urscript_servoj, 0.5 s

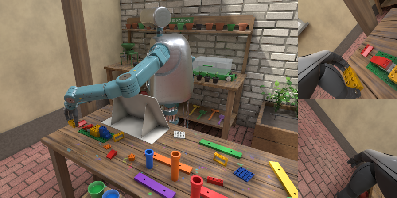R joints -49 19 92 121 86 -84 -28, 98 -580 218, -1 0 -100, 97 -25 -1, 96, tips 15 -12 123, 21 106 124, 4 106 125. L joints 61 65 -64 75 102 -49 -43, 545 412 117, 0 0 -100, -77 64 0, 57, tips 16 -12 125, 24 -84 125, 6 -84 125. Torso joints 292. Base. Camera 34 1312 654, 8 -91 -40, -100 -8 -2
servoj([-0.8603, 0.3307, 1.6050, 2.1047, 1.5029, -1.4607, -0.4971]) # right
rq_move(0) # right
set_thumb([0.015, -0.012, 0.123]) # right
set_index([0.021, 0.106, 0.124]) # right
set_middle([0.004, 0.106, 0.125]) # right
servoj([1.0706, 1.1275, -1.1107, 1.3132, 1.7768, -0.8546, -0.7433]) # left
rq_move(103) # left
set_thumb([0.016, -0.012, 0.125]) # left
set_index([0.024, -0.084, 0.125]) # left
set_middle([0.006, -0.084, 0.125]) # left
set_torso([0.292])
set_base([0.000, 0.000, 0.0000])

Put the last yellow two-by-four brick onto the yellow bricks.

servoj([1.0497, 1.1363, -1.0491, 1.3140, 1.9274, -1.0828, -1.1311]) # left
rq_move(143) # left
set_thumb([0.019, -0.053, 0.113]) # left
set_index([0.023, -0.062, 0.122]) # left
set_middle([0.005, -0.062, 0.120]) # left
